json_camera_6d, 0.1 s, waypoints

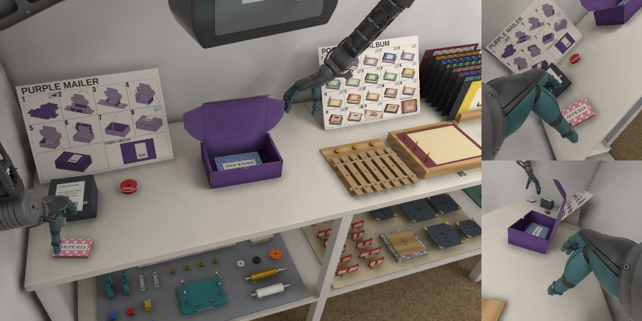R 208 -173 1398, -18 88 43, -97 -10 -20, 83, tips 15 -2 125, 21 95 126, 4 96 126, -12 97 122. L -442 173 1015, -3 73 68, 0 68 -74, 96, tips 15 14 122, 21 -107 123, 3 -108 124, -13 -108 121. Base. Camera 908, 3 -75 -66
{"right": {"position": [0.208, -0.173, 1.398], "rotation": [0.134, 0.459, -0.879, -0.975, -0.099, -0.200], "gripper": 0.083, "thumb": [0.015, -0.002, 0.125], "index": [0.021, 0.095, 0.126], "middle": [0.004, 0.096, 0.126], "ring": [-0.012, 0.097, 0.122]}, "left": {"position": [-0.442, 0.173, 1.015], "rotation": [1.000, 0.020, 0.021, 0.002, 0.678, -0.735], "gripper": 0.096, "thumb": [0.015, 0.014, 0.122], "index": [0.021, -0.107, 0.123], "middle": [0.003, -0.108, 0.124], "ring": [-0.013, -0.108, 0.121]}, "base": [0.000, 0.000, 0.000]}

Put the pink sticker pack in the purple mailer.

{"right": {"position": [0.208, -0.173, 1.397], "rotation": [0.134, 0.459, -0.879, -0.975, -0.099, -0.200], "gripper": 0.083, "thumb": [0.015, -0.002, 0.125], "index": [0.021, 0.095, 0.126], "middle": [0.004, 0.096, 0.126], "ring": [-0.012, 0.097, 0.122]}, "left": {"position": [-0.442, 0.176, 1.016], "rotation": [1.000, 0.020, 0.021, 0.002, 0.678, -0.735], "gripper": 0.096, "thumb": [0.015, 0.005, 0.124], "index": [0.021, -0.101, 0.125], "middle": [0.004, -0.100, 0.125], "ring": [-0.013, -0.099, 0.121]}, "base": [0.000, 0.000, 0.000]}
